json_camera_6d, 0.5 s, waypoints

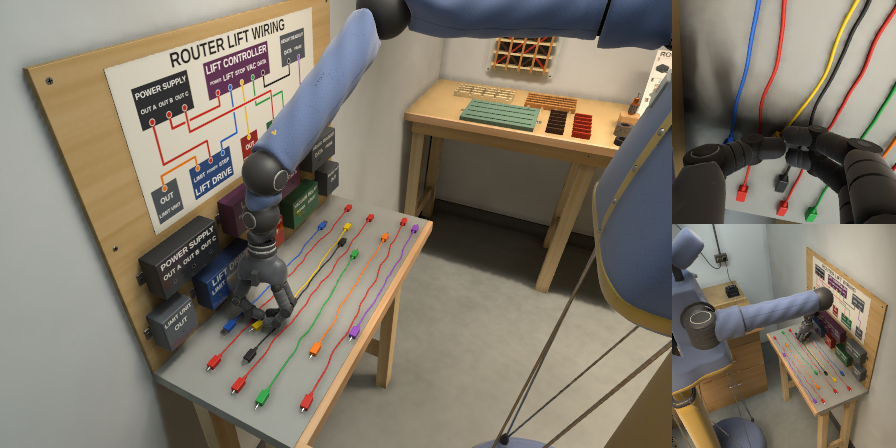R -166 222 983, -5 91 41, 98 13 -18, 0, tips 0 -9 155, 15 8 156, -15 13 161. Base. Camera 768, 0 -81 -58
{"arm": {"position": [-0.166, 0.222, 0.983], "rotation": [0.217, -0.389, 0.895, 0.975, 0.130, -0.180], "gripper": 0.000, "thumb": [0.000, -0.009, 0.155], "index": [0.015, 0.008, 0.156], "middle": [-0.015, 0.013, 0.161]}, "base": [0.000, 0.000, 0.000]}

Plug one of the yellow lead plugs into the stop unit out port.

{"arm": {"position": [-0.166, 0.220, 0.981], "rotation": [0.217, -0.390, 0.895, 0.975, 0.129, -0.180], "gripper": 0.025, "thumb": [0.000, -0.024, 0.159], "index": [0.015, 0.023, 0.160], "middle": [-0.015, 0.023, 0.160]}, "base": [0.000, 0.000, 0.000]}
